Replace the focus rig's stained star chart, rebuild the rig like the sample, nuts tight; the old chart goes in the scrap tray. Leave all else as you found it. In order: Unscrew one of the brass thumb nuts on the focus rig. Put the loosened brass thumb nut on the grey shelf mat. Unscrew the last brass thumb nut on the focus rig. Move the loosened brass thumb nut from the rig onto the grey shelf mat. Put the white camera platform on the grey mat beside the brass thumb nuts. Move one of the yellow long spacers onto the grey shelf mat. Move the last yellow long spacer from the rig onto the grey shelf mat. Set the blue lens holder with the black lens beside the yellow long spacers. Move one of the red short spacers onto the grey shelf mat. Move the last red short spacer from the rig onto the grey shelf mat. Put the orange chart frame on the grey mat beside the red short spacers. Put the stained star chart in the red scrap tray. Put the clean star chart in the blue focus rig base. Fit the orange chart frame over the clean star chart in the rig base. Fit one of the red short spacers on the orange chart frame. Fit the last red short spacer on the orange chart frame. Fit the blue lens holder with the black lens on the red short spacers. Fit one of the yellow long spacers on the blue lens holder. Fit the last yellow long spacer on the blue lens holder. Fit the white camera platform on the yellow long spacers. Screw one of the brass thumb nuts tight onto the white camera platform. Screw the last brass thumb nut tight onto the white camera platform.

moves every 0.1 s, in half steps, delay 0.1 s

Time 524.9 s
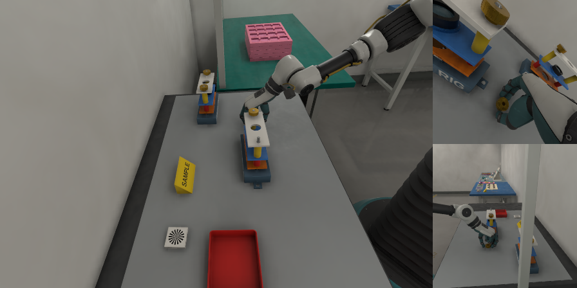C542 R530632423500600500400500503037t514520624i524572626m506572625r490542558l478541553e632559428

R501426494r500499504l500500503
R499406488r500500504l500500503
R495396469r500500502l500500502
R490400449r500500502
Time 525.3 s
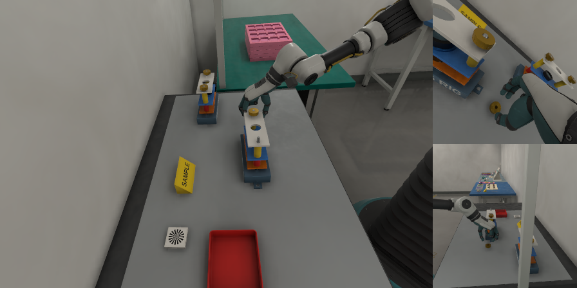C542 R530618422500600501400500503039t515520624i524574625m506574625r490541563l478540557e632555436

R488404435r500500502
R486408431r500500502l501500501
R486412431498498500500r500499501
R486422433r500499501
